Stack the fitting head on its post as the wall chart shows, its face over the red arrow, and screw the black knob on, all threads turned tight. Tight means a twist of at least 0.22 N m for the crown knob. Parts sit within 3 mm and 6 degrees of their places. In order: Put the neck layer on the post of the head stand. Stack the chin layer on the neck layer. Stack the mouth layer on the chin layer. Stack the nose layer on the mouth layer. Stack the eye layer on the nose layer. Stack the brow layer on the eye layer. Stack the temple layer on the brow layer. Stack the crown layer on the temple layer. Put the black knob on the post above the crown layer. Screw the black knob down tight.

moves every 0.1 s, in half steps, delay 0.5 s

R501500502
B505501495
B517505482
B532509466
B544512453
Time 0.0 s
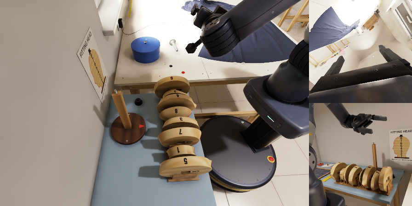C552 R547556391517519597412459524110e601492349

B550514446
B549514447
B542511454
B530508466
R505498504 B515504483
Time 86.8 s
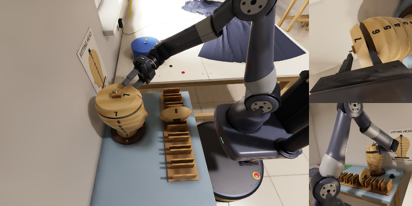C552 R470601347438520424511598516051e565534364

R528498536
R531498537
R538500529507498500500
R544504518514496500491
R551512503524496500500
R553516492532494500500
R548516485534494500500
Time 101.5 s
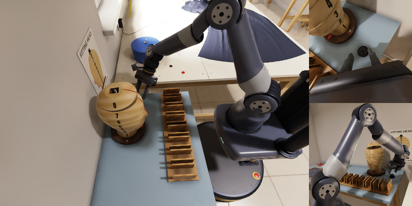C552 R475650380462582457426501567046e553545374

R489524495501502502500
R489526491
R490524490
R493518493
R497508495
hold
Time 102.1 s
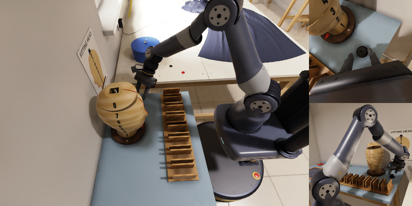C552 R474653380462582457426500567046e550547375

hold
R503498500500500500474
hold
hold
hold
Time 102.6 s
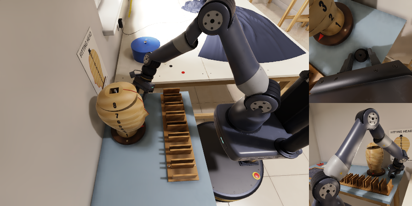C552 R471658378461582458426500567046e548549375

hold
hold
hold
hold
R503478498
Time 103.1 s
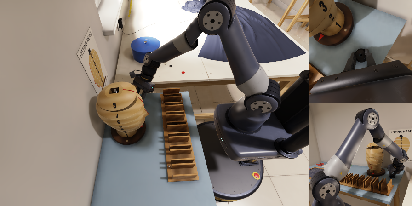C552 R471658378461582458426500567029e548549375

R507456495500504500500
R513436491500508500500
R523422484500510500500
R533414477500514500500
R538414471500516500500
R539416465500516500500
R538418461500516500500
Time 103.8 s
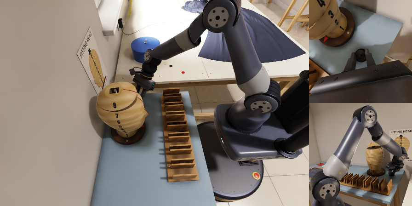C552 R473649377460582459428500570029e553544372

R538418456499516498500
R534420454497518500500
R524422451498518501500
R516420447500518500500
R502420444500518500500
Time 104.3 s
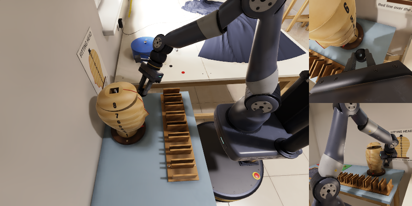C552 R482626368454582466440499580029e574530360

R489420446500520500500
R471424449500520500500
R454430452500520500500
R438440458499520498500
R427448463498518501500
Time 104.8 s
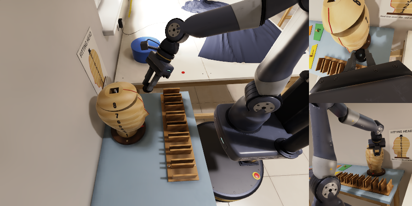C552 R488603354449582474454500589029e594524349

R429462472498516501500
R437478481498512501500
R449498490498508501500
R464514494500506500500
R482512498
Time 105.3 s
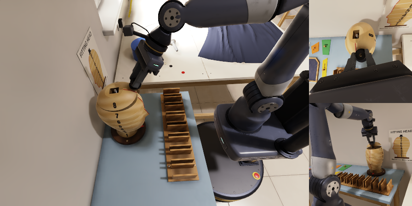C552 R474585341445582484472500596029e591524347

R496502501
hold
hold
R513498511
R523500523
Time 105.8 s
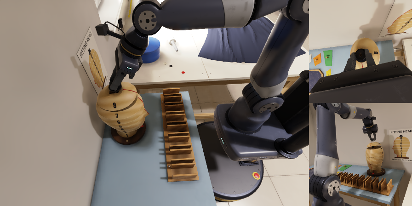C552 R462585337444582488479500598029e579527346

R526502526
R523504523
R515510514
R506514505
R501518502
R501514502
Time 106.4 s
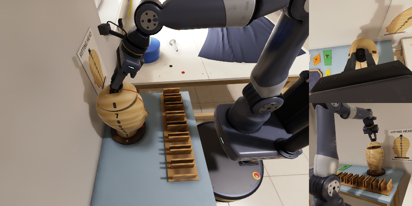C552 R465585341444582488479500598029e583526347

R501496502
R500478500
R491476491
R482484481
R475492476
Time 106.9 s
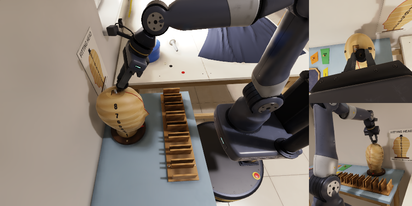C552 R467588343444582488479500598029e584526347

R477496477
R485498486
hold
hold
hold
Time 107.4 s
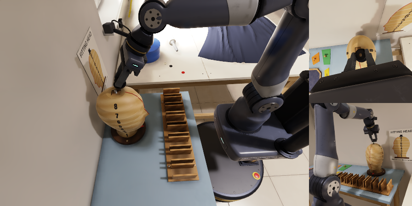C552 R465585340444582488479500598029e581526346

hold
R504506502501500502500
R506510501501500504500
R506510501
R503510500
R500508503
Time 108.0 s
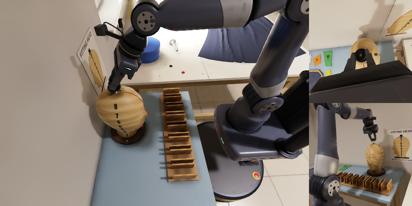C552 R462584338444582488479500598029e579527346

R498504501
R496504501
R496504501
R498504501
R503500500
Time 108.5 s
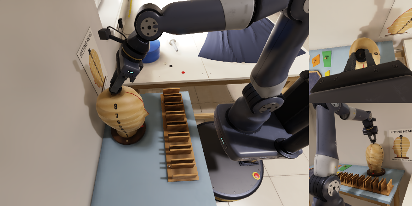C552 R462587338442581488479499598029e580527346

hold
R503500500
hold
hold
R501504502
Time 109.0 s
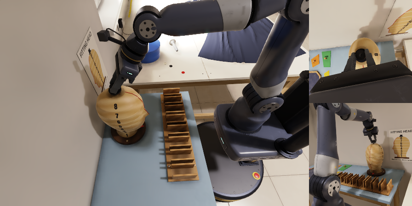C552 R462588338443581488479500598029e579527346

R501508502
hold
R503500500500500500513
hold
hold
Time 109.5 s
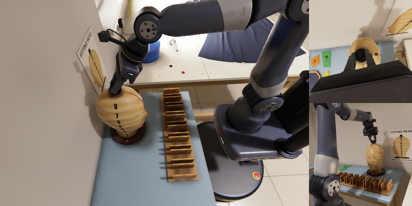C552 R462589338443581488479499598029e579527346

hold
R500500500502500499500
R500500500504500488500
R501502502504500475500
R501504502505500469500
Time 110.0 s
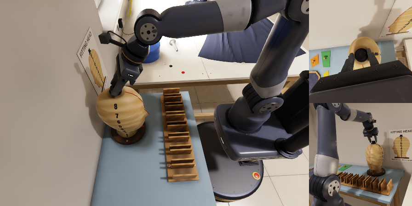C552 R462590338443581488479500598042e579527346

R504504502506500467500
R504502502507500465500
R503502500507500465500
R503502500507500465500
R504500502507500465500
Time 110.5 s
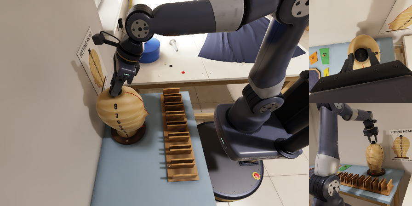C552 R462590338456589491479499598042e572529345

R504500502505500469500
R504500502504500475500
R504498502504500485500
hold
hold
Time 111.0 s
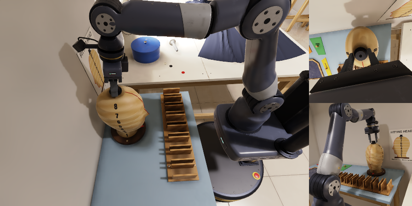C552 R463591338488599498479500598042e555538343

hold
R503500500
R506500501498498501478
R506500501
R503498500500500500500
hold
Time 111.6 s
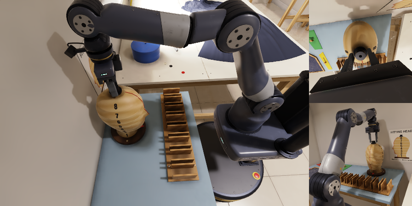C552 R463591338500600500479500598042e547544343

R501498502500508500500
R501498502500544500500
R501498502501580502500
R501498502501596502500
R501498502502600499500
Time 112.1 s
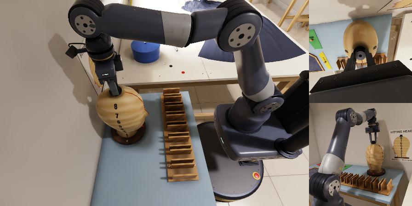C552 R463592338500600500479500598029e548543343

R501498502502602499500
R501498502503602500500
R501498502503602500500
R501498502500600500500
R502498503500600500500
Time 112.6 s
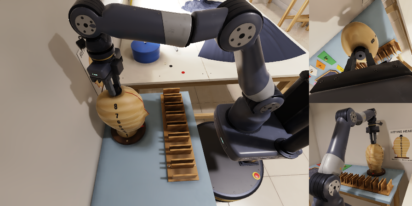C552 R463592338500600500547500588029e548543343

R502498503502602499500
R502498503502602499500
R502498503502600499500
R504498502502600499500
R504498502502600499500
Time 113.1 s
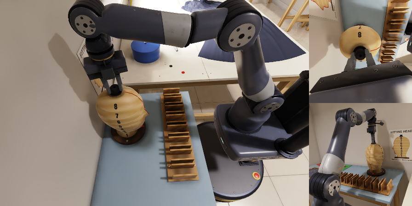C552 R463592338499600500599501512029e548543343

R504498502502600499500
R504498502502594499500
R504498502500558500500
hold
hold
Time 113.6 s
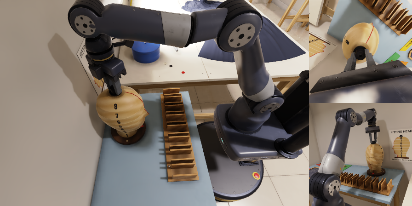C552 R463592338499600500567500426029e548543343

R504498502502500499500
hold
hold
R504498502500498500510
R504498502500498500509
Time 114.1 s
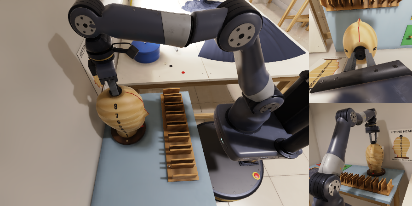C552 R463592338499600500527500404029e548543343

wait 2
R503500500500492500500
R503498500500454500500
R503498500500414500500
R503500500500394500500
R501498502500390500500
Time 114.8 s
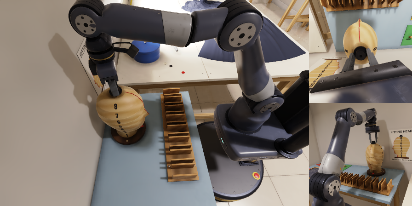C552 R463592338499600500528500404038e548543343

R501498502500390500500
R503498500500390500500
R503498500497390500500
R501498502497392500500
R501500502500390500500
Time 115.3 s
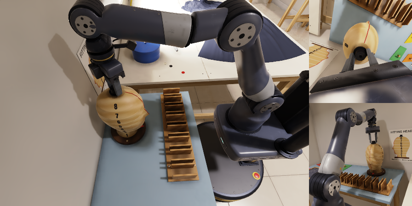C552 R463592338500600500580500441038e548543343

R503498500500390500500
R503498500500390500500
R501498502498392501500
R503498500498392501500
R503498500500392500500
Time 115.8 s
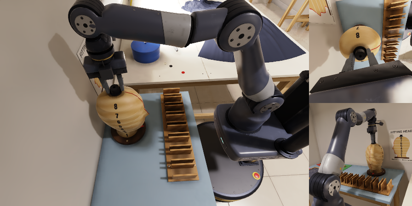C552 R463592338500600500592500540038e548543343

R503498500500390500500
R501500502500390500500
R501498502500390500500
R501498502500392500500
R503498500500390500500
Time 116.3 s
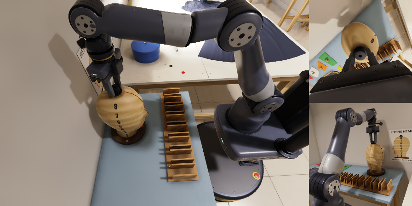C552 R463592338499600500512500599038e548543343

R503498500500390500500
R503498500500390500500
R501500502500392500500
R501498502499392498500
R503498500499390498500
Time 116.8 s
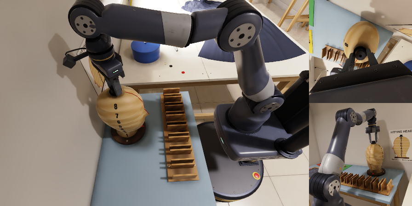C552 R463592338500600500420499560038e548543343

R503498500498390501500
R503498500498390501500
R501498502498390501500
R501500502500398500500
R503498500500438500500
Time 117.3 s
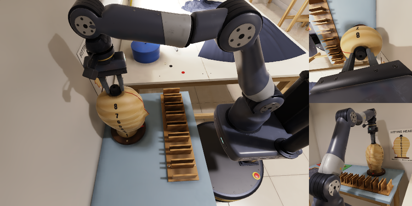C552 R463592338500600500408500461038e547543343

R503498500500478500500
hold
R501498502500500500482
hold
hold
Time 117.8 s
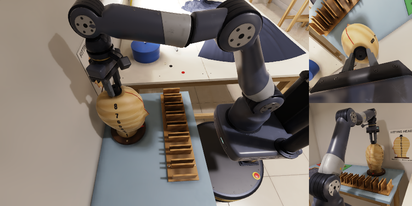C552 R463592338500600500481500402038e548543343

hold
R503500500500508500500
R503500500500548500500
R503500500500588500500
R503500500500606500500
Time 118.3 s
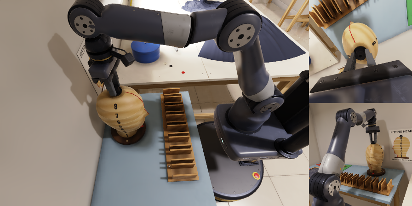C552 R463592338500600500485500401029e548543343

R503500500500608500500
R503500500501610502500
R503500500503612500500
R503500500502608499500
R503500500500608500500
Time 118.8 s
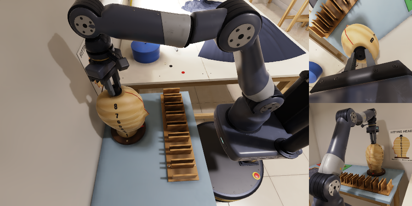C552 R463592338500600500443500418029e548543343

R503500500500610500500
R503500500500610500500
R503500500500610500500
R503500500502610499500
R503500500502610499500
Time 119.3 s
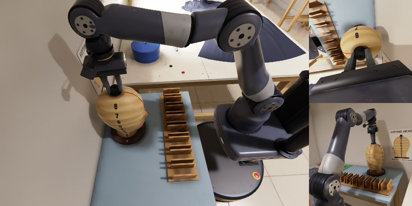C552 R463592338500600500400500508029e548543343

R503500500500610500500
R503500500500610500500
R503500500502610499500
R503500500502608499500
R503500500502608499500
